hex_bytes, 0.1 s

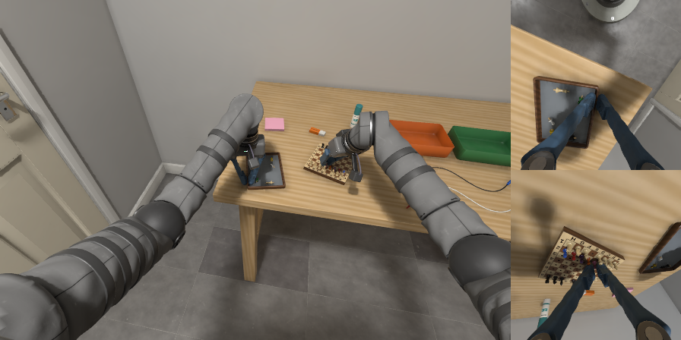R 231 587 621, -18 86 48, -97 -6 -25, 4. L -24 610 559, 0 100 0, -100 0 -6, 3. Camera 629, 0 71 70, 100 0 0

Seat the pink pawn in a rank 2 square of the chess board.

8117FE81C800800800F70813808801800800800FFF
